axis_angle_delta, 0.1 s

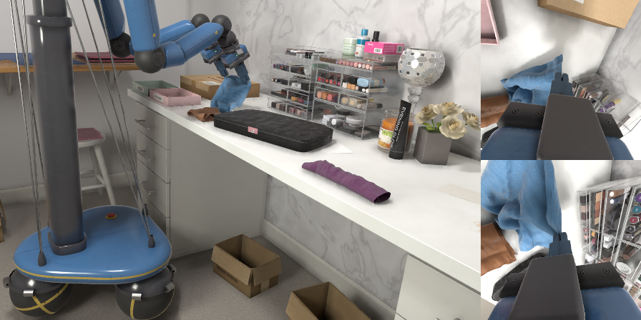R 546 -129 888, 51 0 -86, 86 0 51, 3. L 546 34 886, 51 0 -86, 86 -1 51, 2. Base. Camera -353 -1533 1126, 51 80 -32, 85 -52 6

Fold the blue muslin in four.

right position: 1.2 -0.2 -1.3; rotation: -0.44 0.90 0.00 1.1; gripper: 0.4
left position: 1.2 0.2 -1.2; rotation: 0.41 0.82 0.41 1.2; gripper: 0.3
base: 0.0 0.0 0.0
